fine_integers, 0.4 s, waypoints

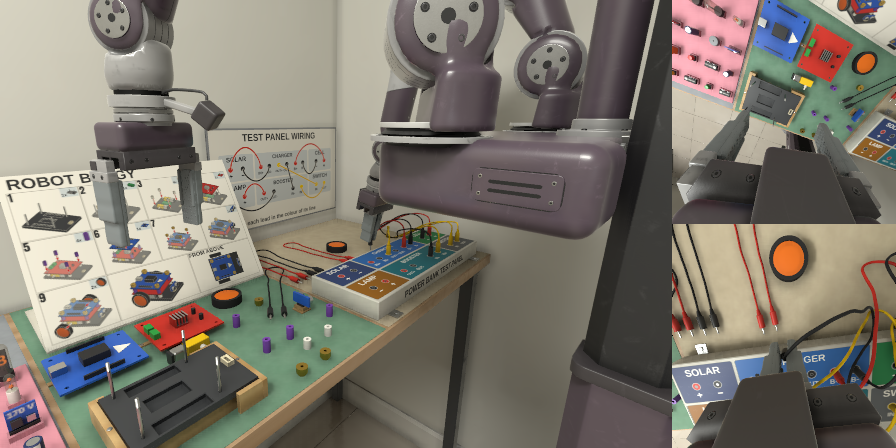R 414 -133 77, 20 3 -98, 11 -99 -1, 12. L 310 401 233, 1 0 -100, 30 -95 0, 94. Base. Camera -158 550 358, 68 -68 -27, -70 -71 1
41439,-13311,7746,-31000,-1649,-3234,1171,30963,40103,23287,-31040,-4777,-82,9400,0,0,0

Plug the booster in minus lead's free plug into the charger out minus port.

38580,-14816,13414,-31046,-1318,-3261,1077,30875,40121,23309,-31041,-4776,-91,9400,6,0,1
